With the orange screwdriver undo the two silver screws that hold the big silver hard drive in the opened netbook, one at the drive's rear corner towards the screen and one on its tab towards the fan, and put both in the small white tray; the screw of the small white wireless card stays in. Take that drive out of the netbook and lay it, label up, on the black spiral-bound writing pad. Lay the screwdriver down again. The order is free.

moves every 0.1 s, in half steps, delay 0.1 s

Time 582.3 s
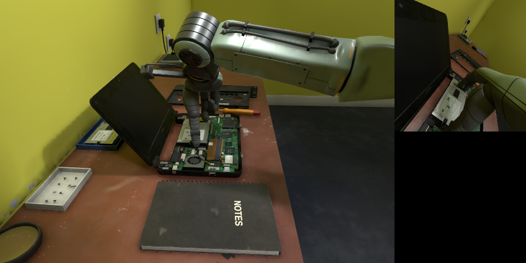C529 R498582401500600501508499600107t519493648i531618650m508619650r487548579e580527339

hold
R500504500
R500508500t500501500
R500508500
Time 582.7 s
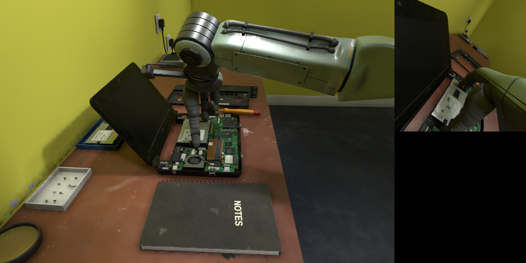C529 R497582401500600501508499600107t519493649i531618650m508619650r487549580e580527339

R500508500
hold
hold
R500502500
R500500500i500499500m500499500
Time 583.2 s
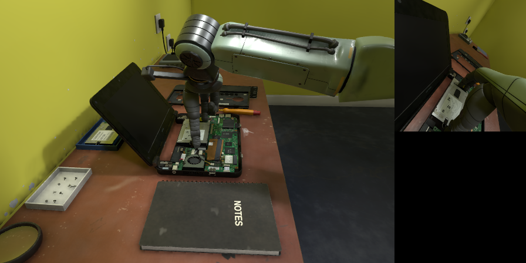C529 R497583401500600501508499600106t519493649i531618650m508618650r487549580e580527339

hold
R501498498498500501500t501506501i500497501m500496500r500500498
Rt501512502i500494501m500494500r500500496
R500500500t501515502i500492501m500492500
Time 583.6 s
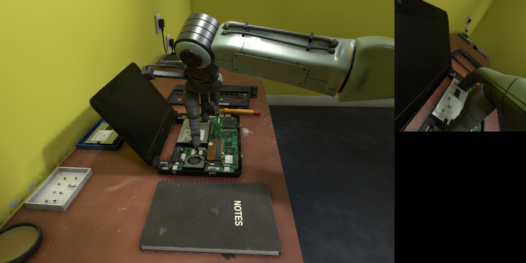C529 R498582401500600500508500600101t519496650i531616650m508616650r487549579e580527339

R501504502t500497499i500502499m500503500r500500502
R501506502t500495498i500504499m500505500
Rt500495498i500505499m500506500
Rt500496499i500502500m500502500
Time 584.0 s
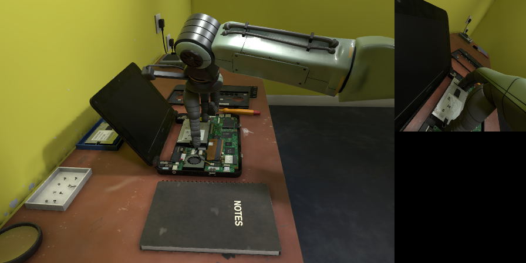C529 R498583401500600500508500600102t519496649i531617650m508617650r487549579e580527339

Rt500497499
Ri500499500
R499502498
R499500496
Rt500497500
R499502496502500499500
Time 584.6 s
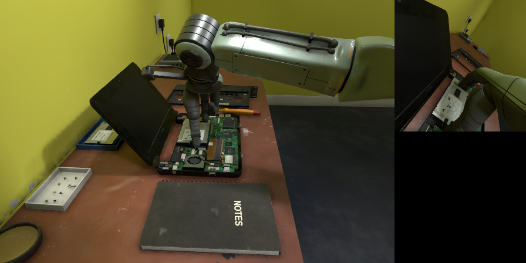C529 R497583401500600500508500600102t519496648i531617650m508618650r487549580e580527339

hold
R499504498
R499506498t501495499
hold
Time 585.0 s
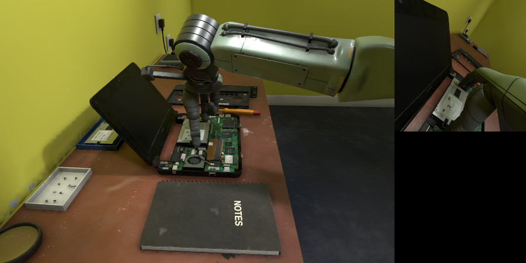C529 R497583401500600500508500600102t519496649i531617650m508618650r487549580e580527339

Rt502495499
Rt502494499
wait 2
R501504498t502494499
R501502498t502499500i500498500m500498500
Rt501504500i500494500m500495500
R499502498t500508500i500491500m500492500
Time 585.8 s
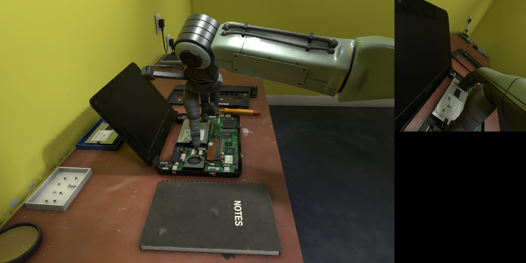C529 R497583401500600500508500600101t519496649i530615650m508617650r487549580e580527339

Rt500511500i500499500m500490500
Rt500513500m500501500
Rt500502501i500496501m500499500
Rt501505501i500492501m500496500r500500498
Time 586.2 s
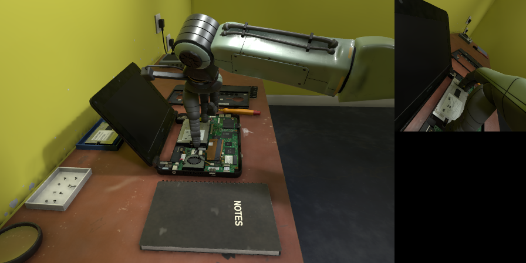C529 R497583400500600500508500600095t519501648i531614650m508614650r487549580e580527339

Rr500500496
Rt501506501
Rr500500497
Ri500495500r500501497
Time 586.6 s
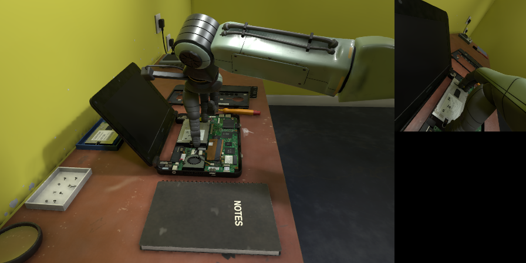C529 R497583401500600501508499600094t519499649i531612650m508612650r487549576e580527339

hold
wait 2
R500502500
R500502500498500501500
R500500500
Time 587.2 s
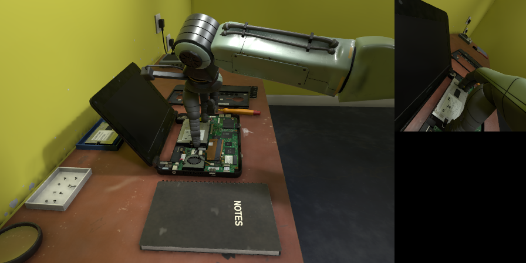C529 R497582400500600501508499600092t519500649i531611650m508612650r487550573e580527339

hold
Rt500506500i500496501
R500502500t500507500i500496501m500497500r500500499
Rt500508500m500496500r500500498
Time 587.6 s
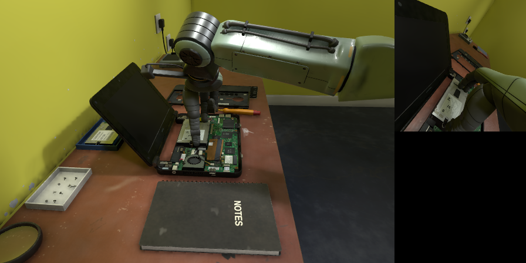C529 R497582400500600500508500600087t519503649i531609650m508611650r487550573e580527339

Rt500508500i500495500m500495500r500501498
Rt501508500i500494500m500494500r500501498
Rt501509500i500493500m500493500r500501498
Rt501510500r500501497
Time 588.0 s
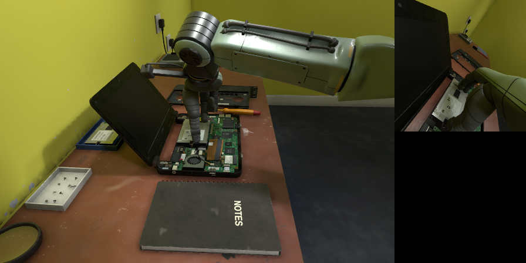C529 R497582401500600500508500600079t519509649i531605650m508608650r487551571e580527339

hold
R501502498
R501500498r500500499
Ri499494500
R500498500
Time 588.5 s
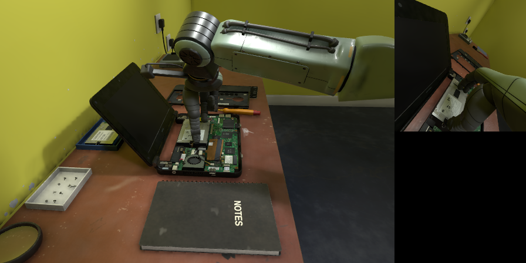C529 R497582400500600500508500600078t520509649i531605650m508608650r487551568e580527339

R500496500
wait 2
R500500500
R500504500
R502508499
R501512498
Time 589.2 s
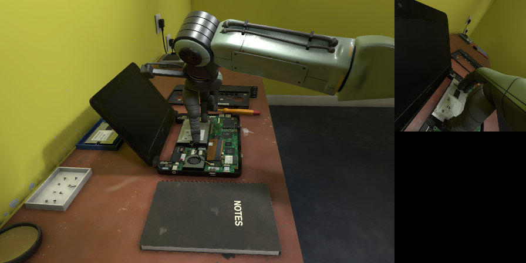C529 R497582401500600500508500600078t519509649i531605650m508608650r487551568e580527339

hold
R501512496
R500512494
R500512492
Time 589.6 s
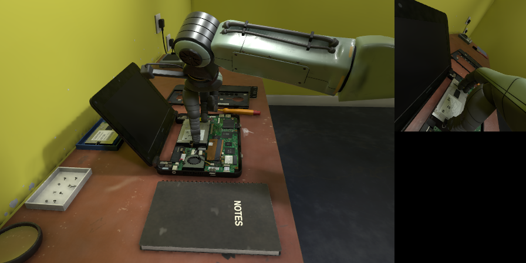C529 R497582400499600501508499600078t519509649i530605650m508608650r487551568e580527339

hold
R502512491
R501512489
hold
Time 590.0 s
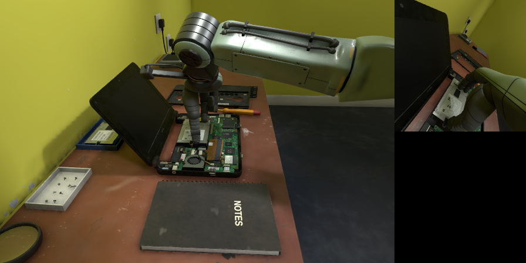C529 R497582400500600501508499600078t519510649i530606650m508609650r487551568e580527339

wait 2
R501510496
R502508499
R502504501
R502500501
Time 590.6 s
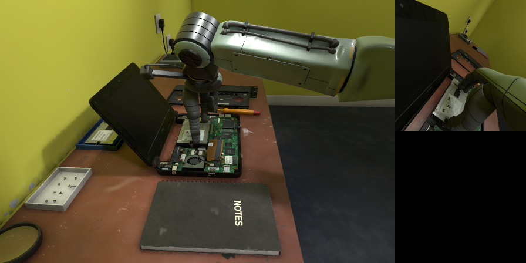C529 R497582400500600501508499600078t519510649i531606650m508609650r487551568e580527339

hold
hold
R499500498
hold
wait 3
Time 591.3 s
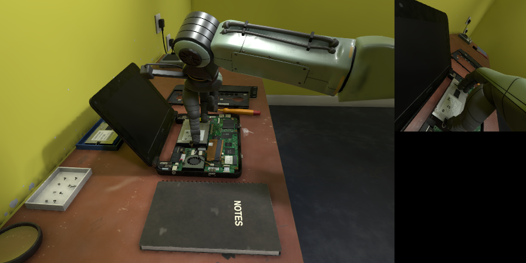C529 R497582400500600501508499600078t520509649i531605650m508608650r487551568e580527339

R501500498
hold
R501500496
R500500494
hold
R499500496
R499500496
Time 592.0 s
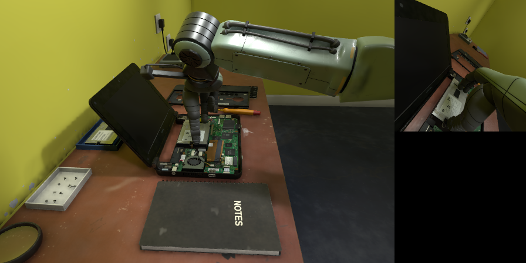C529 R497582399500600501508499600078t520509649i531605650m508608650r487551568e580527339

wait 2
R500498500
R500496500
hold
R500494500
R500492500
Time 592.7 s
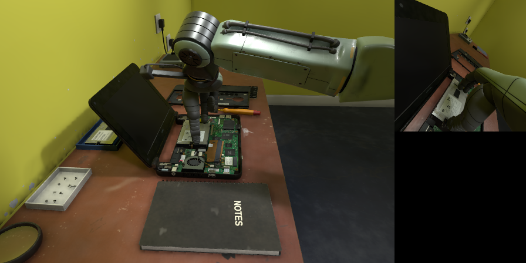C529 R497582399500600500508500600078t520509649i530605650m508608650r487551568e580527339

R500490500
hold
R500492500
Rm500493499
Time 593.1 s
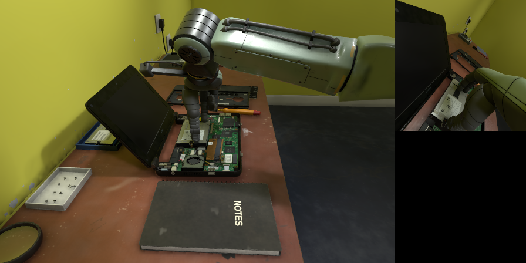C529 R497581399500600500508500600075t520510649i530599650m508608650r487551568e580527339

Rt500510499i500496500m500490499
Rt499493500i501503500m500499500r500498509
hold
hold
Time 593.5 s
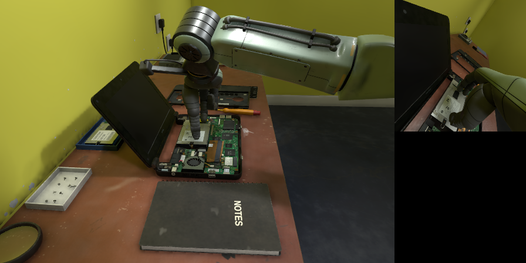C529 R497580399500600500508500600063t520517649i530599650m508599650r487550572e580527339

Rr500499505
Rt500497499i500502499m500503500
R500500500502502499500t500494499i500505499m500506500
R499500498504502499500t500491500i500509500m500509500
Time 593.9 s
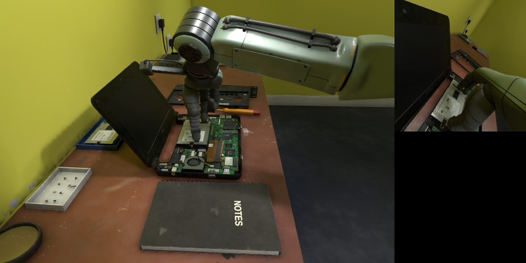C529 R497580399500600500508500600074t519510649i531603650m508603650r487548579e580527339

R497500497504502499500t500489500i500511500m500510500
R497500497504502499500t500489500i500511500m500511500
R499500498504502501500t500489500i500510500m500511500
R500500500504502499500t500490499i499506501m500511500
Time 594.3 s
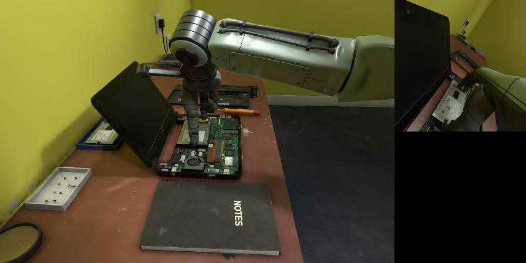C529 R497580399500600503510497599100t519496649i531616650m508616650r487548579e579527338

R500500500t501493499i499503501m500508500
Ri500504499
hold
hold
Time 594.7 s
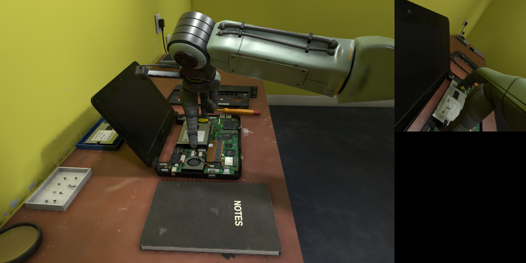C529 R497580399501600505510495599115t520487648i531621650m508625650r487548579e579527338

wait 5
R500506500502500501500
R500510500
R501512498502500499500
R499510498
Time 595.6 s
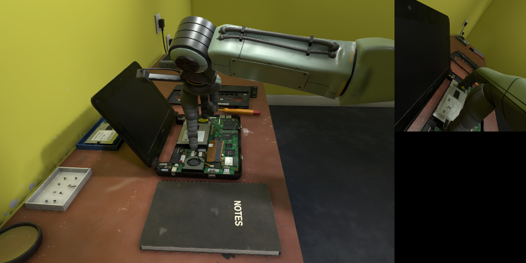C529 R497581399500600506511494599115t520487648i531621650m508625650r487548579e580527338

R499508498
R500506500502500499500
R502506499
R501508498
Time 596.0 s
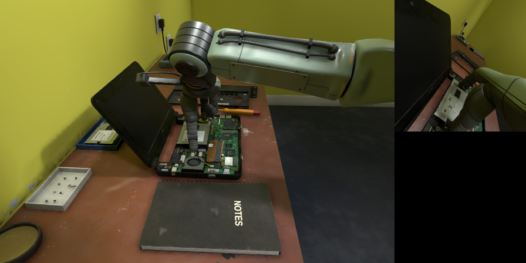C529 R497583399501600506511494599115t520487647i531621650m508625650r487548579e579527338

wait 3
R502508499
R502510499504500499500t500502501i500501500m500499500
Rt500505501i500497499m500495500
Rt500509501i500494499m500492500
Rt500512501i500491499m500490500
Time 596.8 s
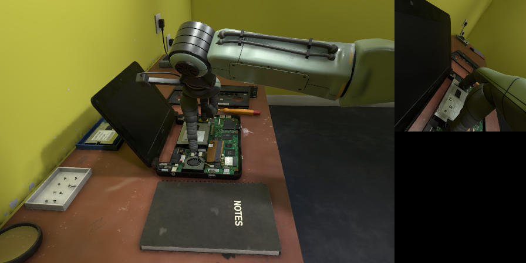C529 R497583399500600506511494599115t520487648i530620651m508624650r487548579e579527338

Rt500512501i500491500m500489500
Rt500502501i500490500m500489500
Rt500496500i500501500m500489500
Ri500505500m500489500
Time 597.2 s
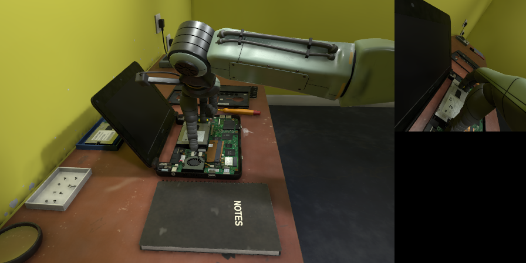C529 R496582398500600506511494599098t519492649i530609650m508610650r487548579e579527338

Rt500505501i500499500m500499500
Rt500510502i500492500m500499500r500500498
Rt501515503i500491501m500497500r500500496
Ri500495500
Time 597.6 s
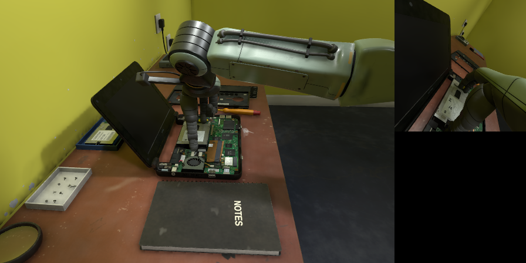C529 R496582399500600506511494599099t519490648i530607650m508608650r487548579e579527338

Rr500500496
Rr500500497
Rr500500497
Rr500501497
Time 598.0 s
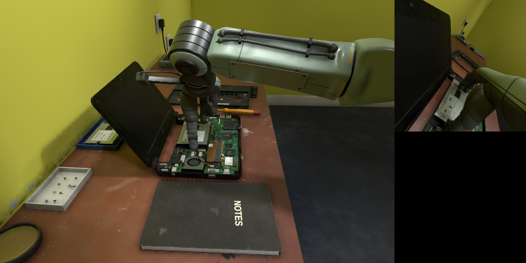C529 R496582399500600506511494599097t519491649i530606650m508609650r487548574e579527338

Rr500501497
Rr500501497
Rr500501497
hold
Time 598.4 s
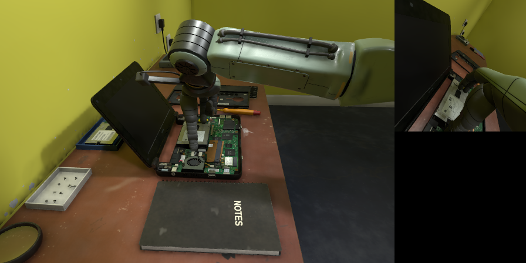C529 R496582399500600506511494599097t519491649i530606650m508609650r487549570e579527338

Rr500501498
R503514497r500502499
R503514495
R502514493
R502514493
R502514493504500499500
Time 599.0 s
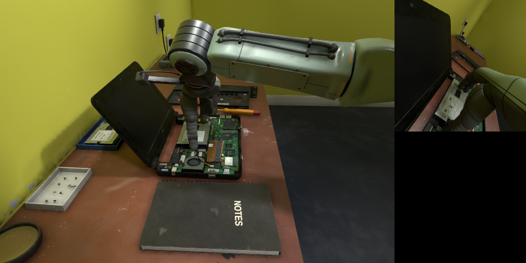C529 R496582398500600506511494599097t519493649i530607650m508610650r487552567e579527338

R502514491
R502514491
R502514491
hold
hold
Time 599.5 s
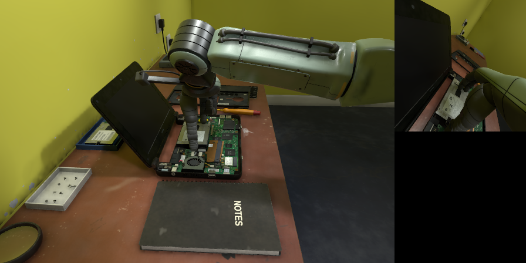C529 R496582397500600505511495599095t518495650i530606650m508613651r487552567e579527338

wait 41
R503514495
R502512493507500496500
hold
R503512495508500498500
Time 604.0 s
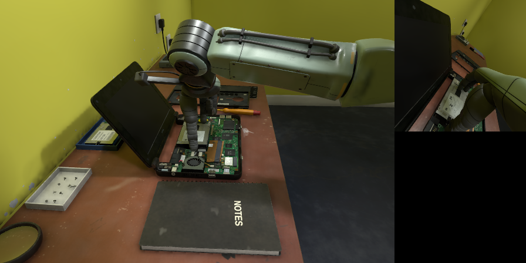C529 R496582397500600506511494599093t519496650i530603650m508614651r487552567e579527338

R503512495510500497500
Rt501506501m500491499
Rt501508500i500498500m500496499
R502514501508500498500t501508500i500497500
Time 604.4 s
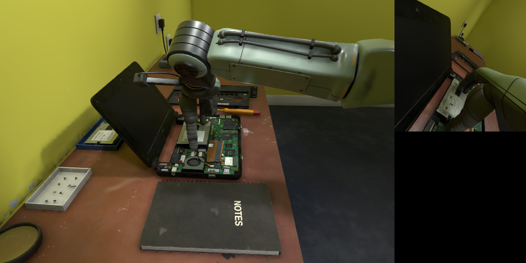C529 R496582396500600507511493599086t519499650i530603650m508604650r487552567e579527337

hold
R504514501t502511501i500497500m500497500
Ri500497500
Rt501511501i500497500m500497500
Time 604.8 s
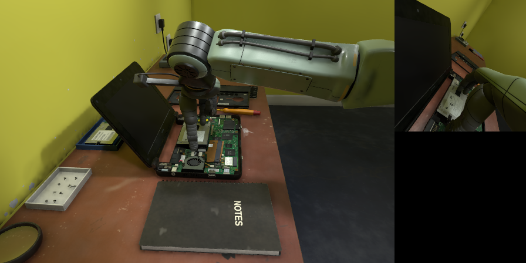C529 R496582396500600508511492599082t518499649i530599650m508601649r487552567e580527337

Rt501512501m500498500
R503512503t501511501m500499500
R503506503t501505501i500508501m500507501r500498504
R503500503t501496500i500517501m500517501r500499506
R502494501t501492499i500519500m500521500r500497509
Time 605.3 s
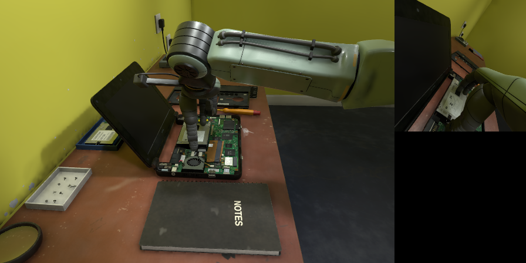C529 R496581396500600508511492599084t519499649i530601651m508603650r487551570e580527337

R501492502502498499500t500492499i500514499r500499507
R498494507494492500500i500508499r500499506
R499498511488488501500t500499500r500499503
R499500511488488501500r500499502
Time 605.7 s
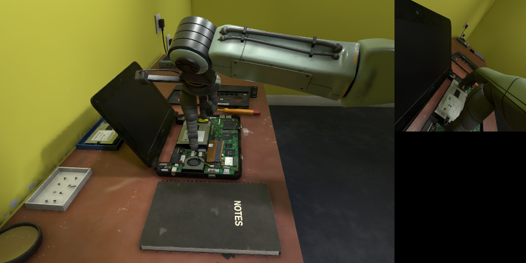C529 R496580397501600506507494600111t519491648i530620650m508621650r487549579e580528337

R498500507490492501500
R499498504
hold
hold
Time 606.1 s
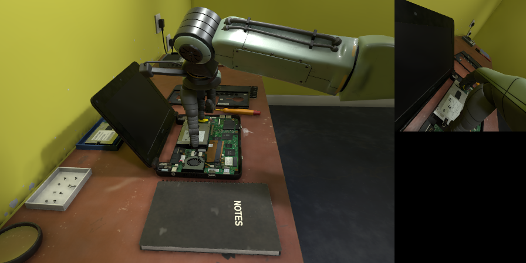C529 R496580398500600500502500600110t520491649i530621650m508621649r487548580e580527339

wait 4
R500500500
hold
hold
R500504500
R500508500
R500508500
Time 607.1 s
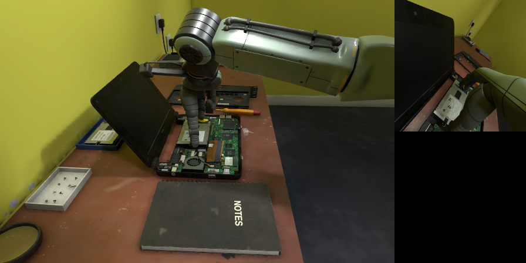C529 R496581398500600500502500600110t520491649i530621650m508621649r487548580e581528339

R500506500
hold
hold
Rt500502500i500498500m500498500
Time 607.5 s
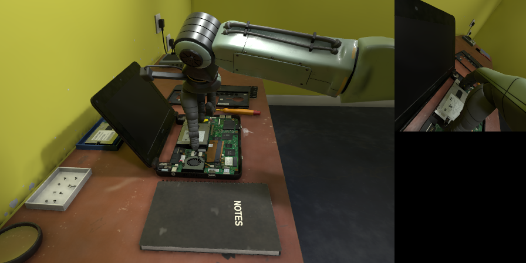C529 R496582398500600500502500600110t520492649i530621650m508621649r487548580e581528339

Rt500506500i500495500m500494500
Rt500509500i500492500m500491500
Rt500510500i500490500m500489500
Rt500511500i500489500m500489500
Rt500511500i500489500m500489500
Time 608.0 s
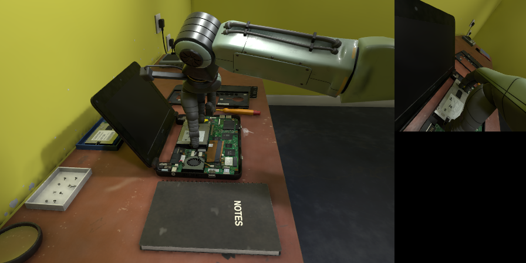C529 R496582399500600500502500600090t520502649i530611650m508611649r487548580e581528339

Rt500511500i500489500m500499500
Rt500501500i501500500m500499500
Rt500504500i500498500m500498500r500500498
Rt500509500i500495500m500495500r500500496
R500502500t500511500i500494500m500494500
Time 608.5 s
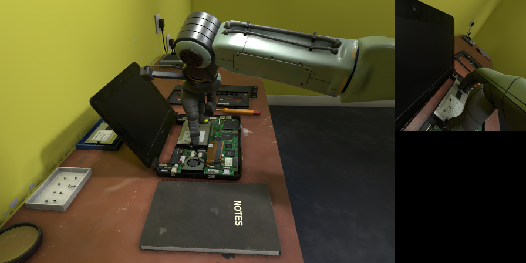C529 R496582399500600500503500600080t520508649i531607650m508608650r487548579e581528339

R500504500r500500496
Rr500500497
R499506498r500500497
R500506500500498500500r500501497
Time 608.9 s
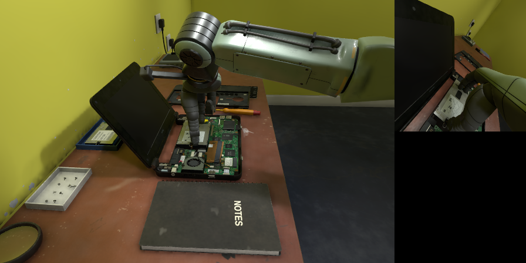C529 R496582399500600500503500600080t520509649i531606650m508608650r487548574e580527339

Rr500501497
hold
Rr500501497
hold
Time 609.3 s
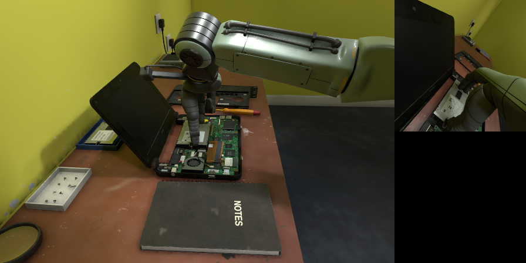C529 R496582399500600500502500600080t520508649i530606650m508608650r487549571e580527339

Rt500515500i500492501m500492500r500501498
Rt501526498i499487500m500487499r500501499
R500508500t502532496i499484500m500484498
Rt502533496
Ri499484500
Rr499501499
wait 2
R500504500
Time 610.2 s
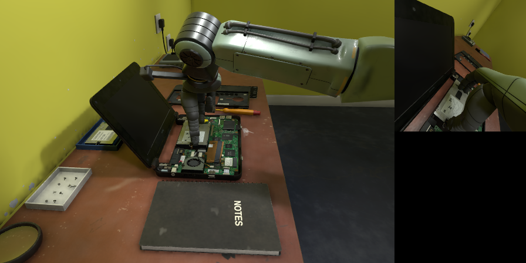C529 R496582399500600501503499600079t519509649i530606650m507608650r486552567e580527339

R500500500
R500496500
R500494500
R500492500
R500490500
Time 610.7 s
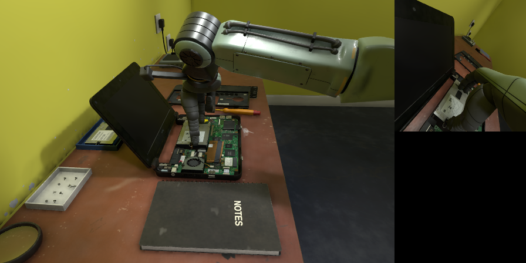C529 R496582399500600500502500600079t520509649i530606650m507608650r486552567e581528339

hold
hold
hold
R500498500
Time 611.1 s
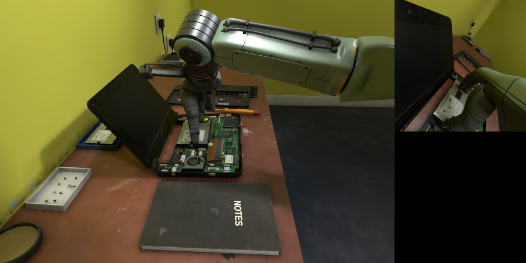C529 R496581399500600500502500600079t520509649i530606651m508608650r486552567e580528339

R500500500
R502502499
R502504499
hold
